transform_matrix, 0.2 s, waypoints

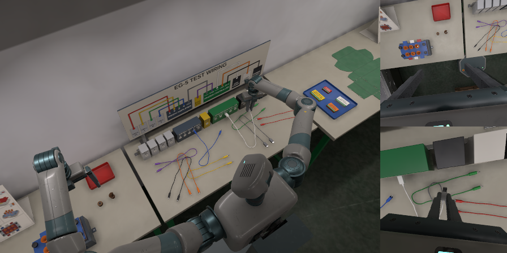R 642 -539 90, -1 1 -100, -30 -96 -1, 16. L 428 550 543, 0 0 -100, 0 -100 0, 128. Base. Camera -135 354 1513, 50 -28 -82, -53 -85 -4
right matrix: 0.955 -0.296 -0.008 0.642 -0.296 -0.955 0.012 -0.539 -0.011 -0.009 -1.000 0.090; gripper: 0.016
left matrix: 1.000 0.001 -0.001 0.428 0.001 -1.000 0.000 0.550 -0.001 0.000 -1.000 0.543; gripper: 0.128
base: 0.000 0.000 0.000

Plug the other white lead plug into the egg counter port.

right matrix: 0.997 -0.074 0.001 0.674 -0.074 -0.997 -0.006 -0.568 0.002 0.006 -1.000 0.066; gripper: 0.000
left matrix: 1.000 0.001 -0.003 0.428 0.001 -1.000 -0.002 0.550 -0.003 0.002 -1.000 0.543
